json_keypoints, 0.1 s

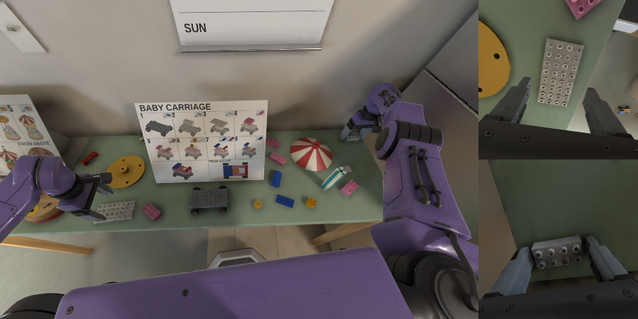R 582 -586 19, 0 0 -100, 4 100 0, 77. L 359 402 75, 0 0 -100, -100 -2 0, 76. Base. Camera 120 -9 618, 55 -7 -83, -12 -99 0
{"right": {"points": [581.4, -586.9, 138.8, 579.8, -634.8, 18.6, 583.3, -538.1, 19.0]}, "left": {"points": [359.4, 402.8, 194.8, 311.7, 401.7, 74.8, 407.3, 403.2, 74.8]}, "base": [0.0, 0.0, 0.000]}

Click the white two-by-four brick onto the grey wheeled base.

{"right": {"points": [581.3, -586.8, 138.0, 580.3, -622.2, 17.9, 582.8, -550.6, 18.1]}, "left": {"points": [359.5, 402.9, 194.9, 311.7, 401.8, 74.8, 407.4, 403.3, 74.9]}, "base": [0.1, 0.0, 0.001]}
